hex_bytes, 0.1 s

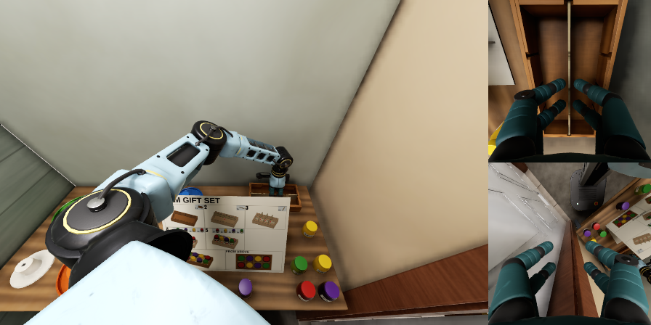R 310 210 -68, 0 100 0, -77 0 64, 45, tips 19 -31 131, 19 30 131, -19 30 131, -19 -30 131. L 142 644 447, 1 100 0, 5 0 100, 11, tips 18 14 131, 19 -13 131, -19 -13 131, -19 13 131. Base. Head 40 45. Camera 707, 0 71 71, 100 0 0

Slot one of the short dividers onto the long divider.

8008008008008008009878008008008008008008008008008008008008837ED720800800800E04800800800800800800800800800800800800800800800800800
